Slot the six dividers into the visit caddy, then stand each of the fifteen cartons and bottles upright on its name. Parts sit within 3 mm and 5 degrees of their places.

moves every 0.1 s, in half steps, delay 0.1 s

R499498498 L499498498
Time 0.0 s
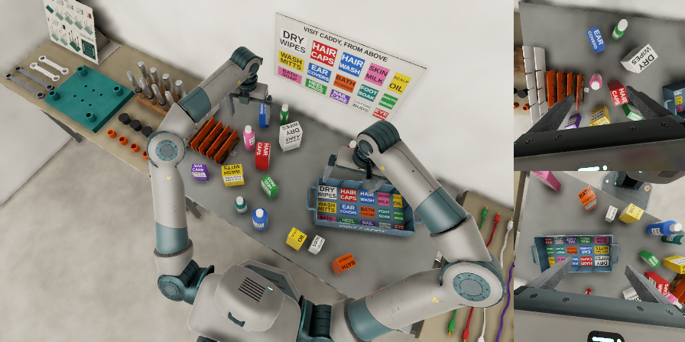C564 R563702338500600500404500529128e605654267 L484714413500600500596500471128e427665352

B502499494
B505495479
B509491460
B512488449
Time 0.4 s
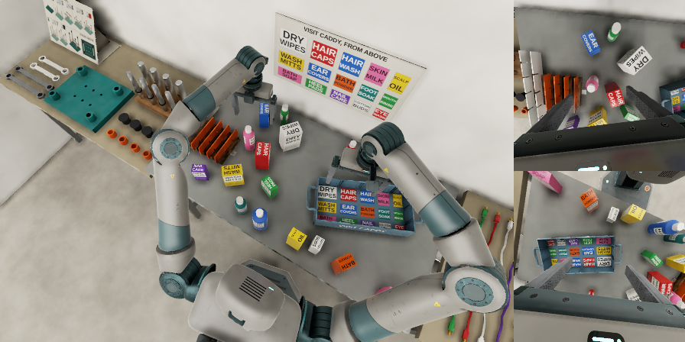C564 R570701335501600500406501534128e609654262 L495714414501600500594499466128e436665356

B513488449
B510490459
B506494477
hold
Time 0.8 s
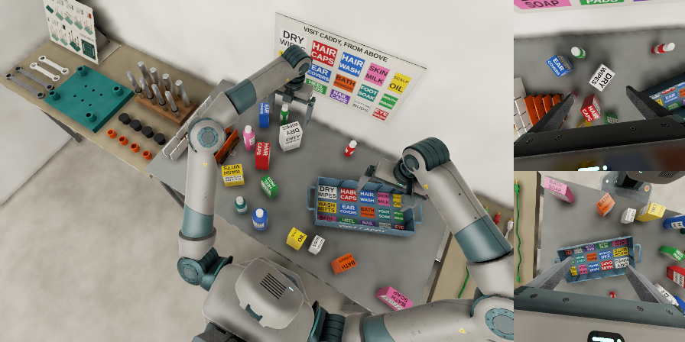C564 R588702326499600500411499545128e616654249 L524714413499600500589501455128e457665363

B500500499
B500500497
B501499494
B502498493
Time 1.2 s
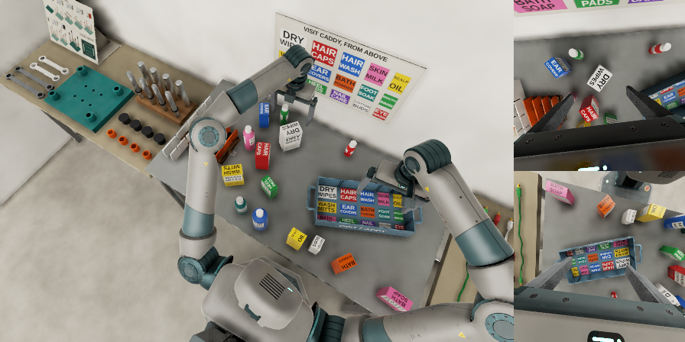C564 R588701326500600500411500546128e616654248 L524714413500600500589500454128e457665363

B502498491
B503498490
B503497488
B503497487
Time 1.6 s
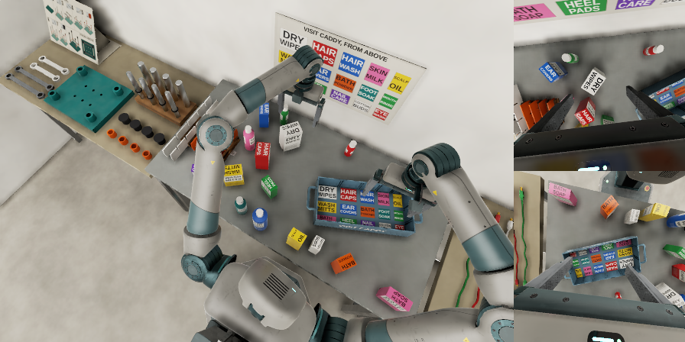C564 R592701323500600500413500549128e618654245 L531714412500600500587500452128e463665365

B503497486
B504497485
B504496484
B504496483
